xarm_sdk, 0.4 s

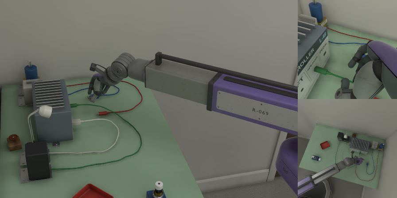R 590 -615 84, 49 5 -87, -10 -99 -11, 10, tips 17 27 104, 18 69 105, 7 36 87, -9 31 78, -18 32 70. Base. Camera 831 655 961, -29 -77 -56, -95 32 5
arm.set_servo_cartesian([590.1, -614.8, 83.9, -173.0, -28.5, -9.1])
arm.set_gripper_position(94)
arm.move_thumb(17.4, 27.1, 103.5)
arm.move_index(17.5, 68.5, 105.5)
arm.move_middle(6.5, 36.2, 86.9)
arm.move_ring(-8.5, 31.4, 78.5)
arm.move_little(-17.9, 32.1, 70.1)
base.move(0.0, 0.0, 0.0)

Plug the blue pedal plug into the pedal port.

arm.set_servo_cartesian([539.1, -702.7, 67.6, -176.9, -28.9, -2.5])
arm.set_gripper_position(90)
arm.move_thumb(17.4, 26.3, 103.4)
arm.move_index(17.3, 67.7, 105.4)
arm.move_middle(6.5, 36.4, 87.1)
arm.move_ring(-8.5, 31.3, 78.0)
arm.move_little(-17.8, 32.0, 70.3)
base.move(0.3, 0.1, 0.0)
